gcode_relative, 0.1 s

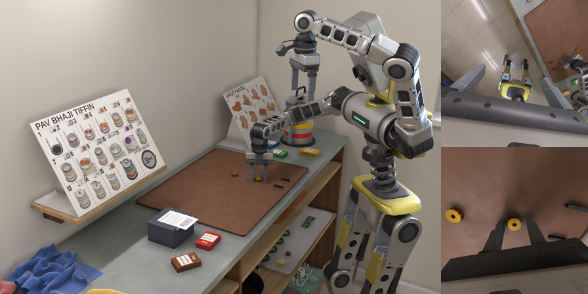R 374 -301 18, 0 -1 -100, -95 32 -1, 42. L 389 109 507, 0 0 -100, 0 -100 0, 110. Base. Camera 1001 1452 928, -24 -89 -38, -97 26 0

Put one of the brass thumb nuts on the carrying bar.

T1 G91 G1 X0.1 Y0.2 Z-0.3 A0.0 B0.0 C0.0 S1.9
